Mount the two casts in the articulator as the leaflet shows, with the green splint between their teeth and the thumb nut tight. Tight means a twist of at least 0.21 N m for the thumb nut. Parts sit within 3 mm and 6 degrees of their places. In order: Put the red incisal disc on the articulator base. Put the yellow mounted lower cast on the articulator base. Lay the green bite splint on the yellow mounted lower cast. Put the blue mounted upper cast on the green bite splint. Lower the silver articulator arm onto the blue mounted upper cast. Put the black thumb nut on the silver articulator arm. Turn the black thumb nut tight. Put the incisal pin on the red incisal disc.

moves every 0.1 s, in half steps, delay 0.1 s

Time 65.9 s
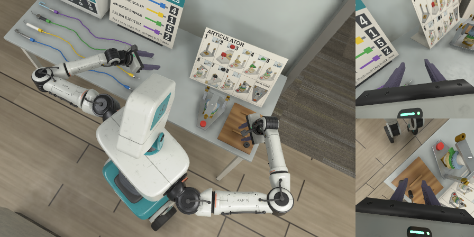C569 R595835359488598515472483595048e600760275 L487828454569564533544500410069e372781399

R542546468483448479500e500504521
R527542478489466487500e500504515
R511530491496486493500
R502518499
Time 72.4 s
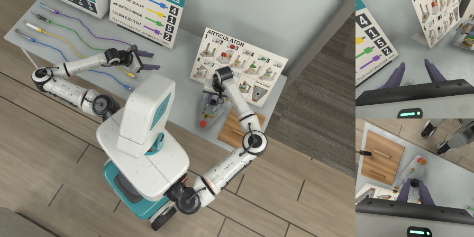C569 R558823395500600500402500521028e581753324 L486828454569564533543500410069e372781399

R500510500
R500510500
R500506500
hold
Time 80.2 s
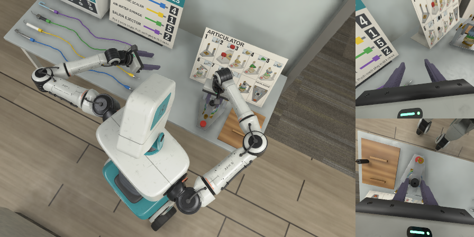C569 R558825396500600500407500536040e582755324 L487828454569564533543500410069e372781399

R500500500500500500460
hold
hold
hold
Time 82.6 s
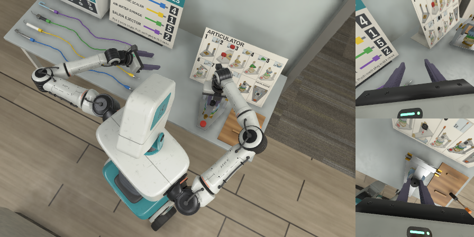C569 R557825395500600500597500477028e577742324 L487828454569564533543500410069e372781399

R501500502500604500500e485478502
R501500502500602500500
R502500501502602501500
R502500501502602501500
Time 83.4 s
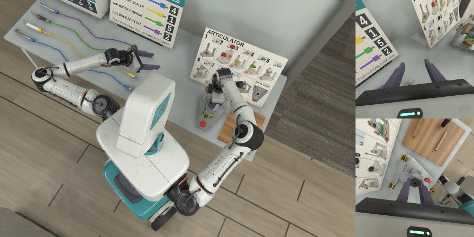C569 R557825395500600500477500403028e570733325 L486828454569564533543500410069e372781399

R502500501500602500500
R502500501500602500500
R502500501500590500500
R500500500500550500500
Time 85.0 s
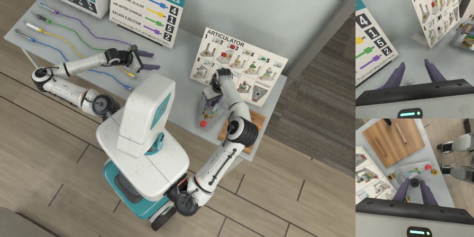C569 R557825396500600501414500450040e563728327 L486828454569564533543500410069e372781399

R502502501501396498500
R500500500500394500500
R499500502500396500500
R500500500501396498500
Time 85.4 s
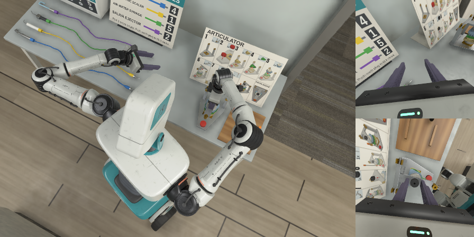C569 R557825395500600501475500403040e569732325 L487828454569564533543500410069e372781399

R500500500501394498500
R500500500500394500500e515518498
R500502500500396500500
R500500500500396500500
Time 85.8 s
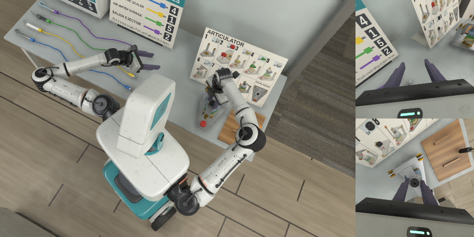C569 R558825396500600501552501415040e573737325 L487828454569564533543500410069e372781399

R500500500500394500500
R500500500501394498500
R500500500501396498500
R500500500500396500500
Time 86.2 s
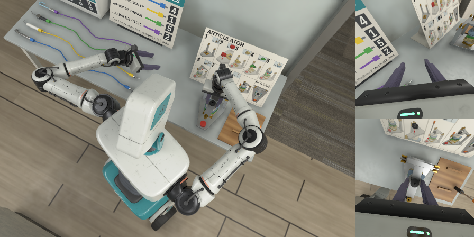C569 R557825396501600501598500479040e576742324 L487828454569564533543500410069e372781399

R500500500500396500500e509516498
R500502500500394500500
R500500500500394500500
R500500500500396500500
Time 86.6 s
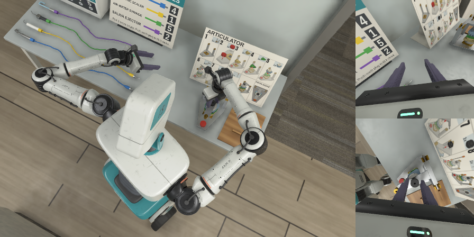C569 R557826396500600501583500555040e579746324 L486828454569564533543500410069e372781399

R500500500500396500500e504510499
R500500500501394498500
R500500500501394498500
R500500500500394500500
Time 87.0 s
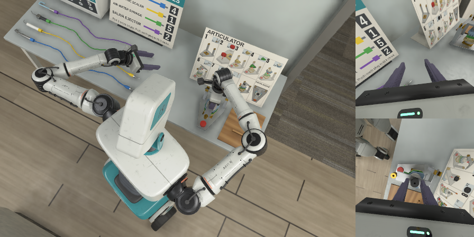C569 R557825396500600501518499598040e580749324 L486828454569564533543500410069e372781399

R500500500500396500500
R500500500500396500500
R498502499501394498500
R500500500501408498500e499502502
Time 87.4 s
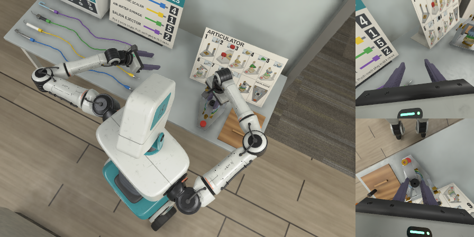C569 R557825396500600501441499581040e581753324 L487828454569564533543500410069e372781399

R500500500500448500500
hold
hold
R500500500500500500460
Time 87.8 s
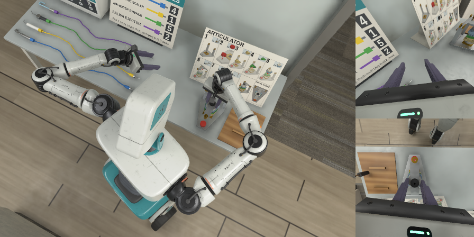C569 R557826396500600501418499557040e582754324 L487828454569564533543500410069e372781399

hold
hold
hold
hold
hold
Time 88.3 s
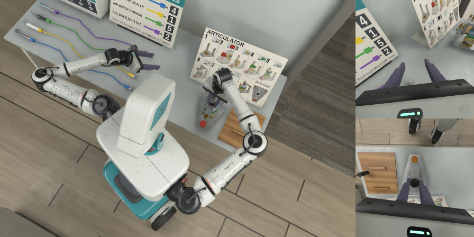C569 R557825396500600501418499557028e582754324 L487828454569564533543500410069e372781399

R500500500498514499500
R500500500498554499500
R500500500500590500500
R500500500500604500500
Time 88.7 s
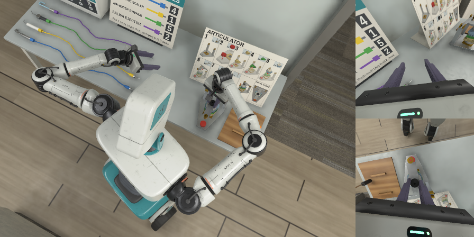C569 R557825396500600501437500578028e581753324 L486828454569564533543500410069e372781399

R500500500500606500500
R500500500499606502500
R500500500499604502500e494482498
R500500500499604502500
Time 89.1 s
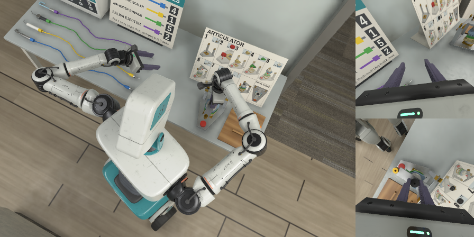C569 R557826396500600501512499599028e581751324 L487828454569564533543500410069e372781399

R500500500500606500500
R500500500500606500500
R500500500499606502500
R500500500501606502500
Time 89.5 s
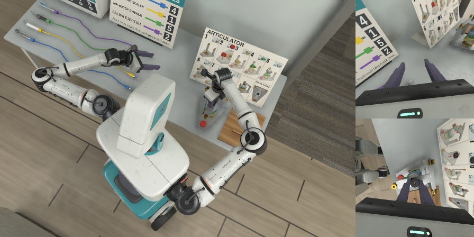C569 R557826396500600500580499560028e579747324 L486828454569564533543500410069e372781399

R498500499502606501500e492478498
R500500500500606500500
R500500500499604502500
R500500500499604502500
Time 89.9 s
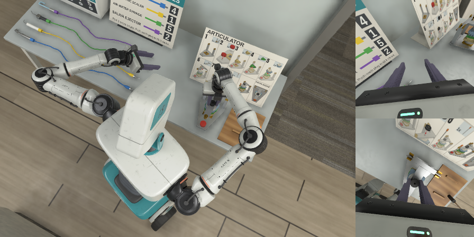C569 R557826396500600500599500484028e577743324 L486828454569564533543500410069e372781399

R500500500500606500500
R500500500500606500500e483474502
R500500500502606501500
R499500502502606501500
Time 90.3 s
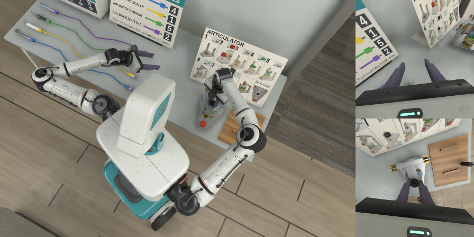C569 R558826395500600500556500417028e574739325 L486828454569564533543500410069e372781399

R499500502500604500500
R499500502500604500500
R499500502500606500500
R500500500502606501500
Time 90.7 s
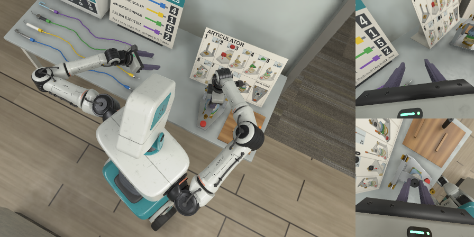C569 R557826395500600500480500402028e571734325 L486828454569564533543500410069e372781399

R500500500502606501500
R500500500500604500500e469474506
R501500502500592500500
R502500501501552498500
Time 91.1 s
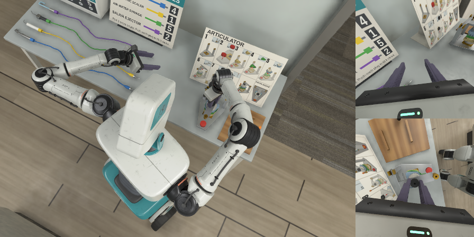C569 R557826395499600500416500446028e565729326 L487828454569564533543500410069e372781399

R502500501501516498500
hold
hold
R502500501500500500512
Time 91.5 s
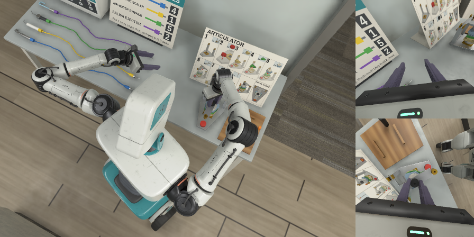C569 R557826395500600500409500459028e563728327 L486828454569564533543500410069e372781399

hold
hold
hold
R498500499501486498500
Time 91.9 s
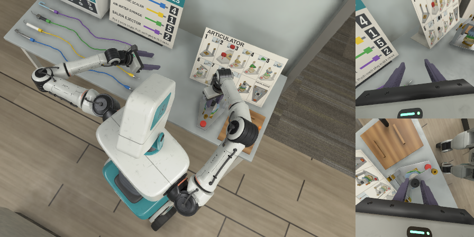C569 R558826396499600500409500459040e564728327 L487828454569564533543500410069e372781399

R498500499501446498500
R500500500500410500500
R502502501500396500500
R500502500500396500500
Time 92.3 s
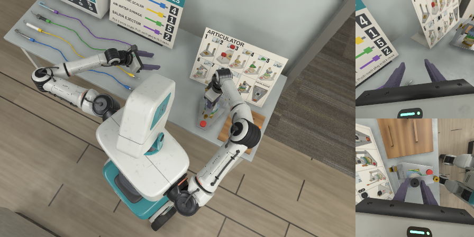C569 R557826396500600500438500421040e566730326 L487828454569564533543500410069e372781399

R498500499501396498500
R500498500502394499500
R500500500500394500500
R500500500500396500500
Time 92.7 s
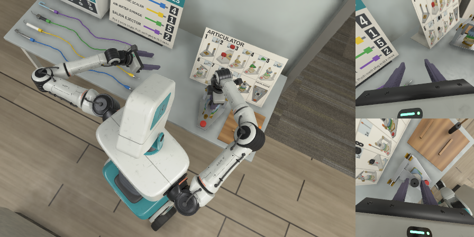C569 R557826395500600501514501401040e572735325 L486828454569564533543500410069e372781399

R500502500500396500500
R500502500501394498500e511516499
R500500500501394498500
R500500500500396500500
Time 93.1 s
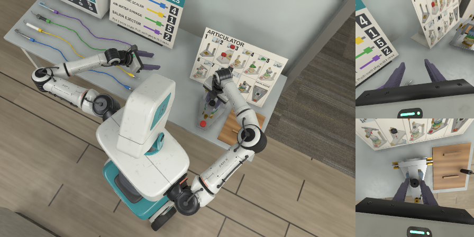C569 R557826396500600501581500441040e575740325 L487828454569564533543500410069e372781399

R499500502500396500500
R500500500500394500500
R500500500500394500500
R500500500500396500500
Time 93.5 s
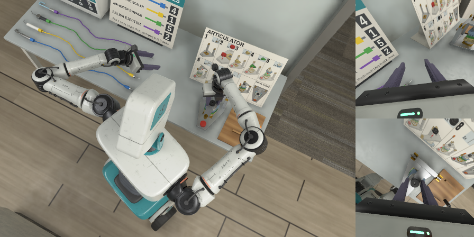C569 R557826396500600500598500518040e578745324 L486828454569564533543500410069e372781399

R500500500501396498500e504508499
R500500500501394498500
R500500500500394500500
R500500500500396500500
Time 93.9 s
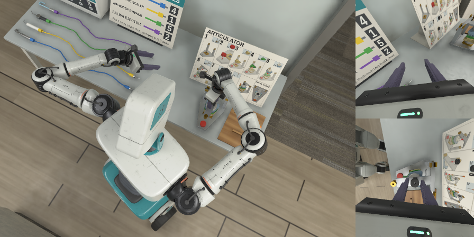C569 R557826396500600501555499583040e579748324 L486828454569564533543500410069e372781399

R500500500500396500500
R500500500500394500500
R500500500501394498500
R500500500501396498500e502508501
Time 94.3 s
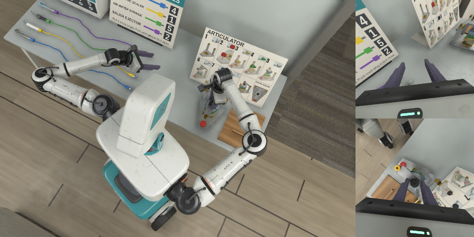C569 R557825396500600501478499598040e581752324 L486828454569564533543500410069e372781399

R500502500500396500500
R500500500500408500500
R500500500501448498500
R500500500501484498500
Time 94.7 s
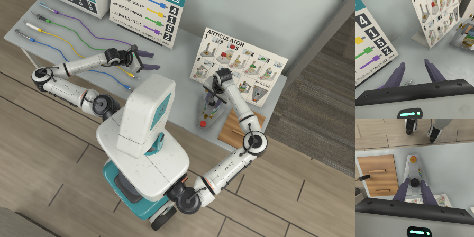C569 R557826396500600501420499560040e582754324 L487828454569564533543500410069e372781399

hold
R500500500500500500460
hold
hold
hold
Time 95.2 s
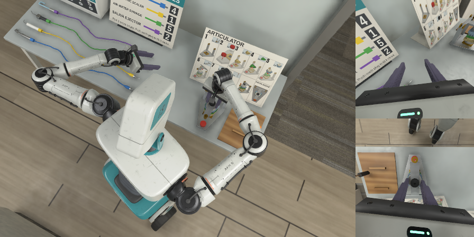C569 R557826396500600501418500558037e582754324 L487828454569564533543500410069e372781399

hold
hold
R500500500500514500500
R500500500499554502500
R500500500499590502500e495486503
